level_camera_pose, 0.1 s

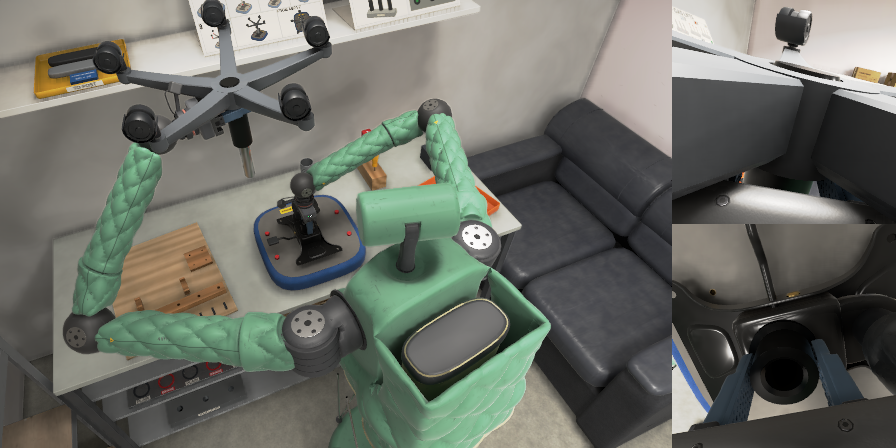R -144 1314 1195, 0 100 0, -38 0 92, 50. L -237 616 958, 87 -7 49, 49 0 -87, 49. Base. Camera 2251, -2 74 67, 100 3 0
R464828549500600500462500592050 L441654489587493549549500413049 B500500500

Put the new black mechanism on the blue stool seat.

R464829554499600502462498592040 L441653489587493549549500413040
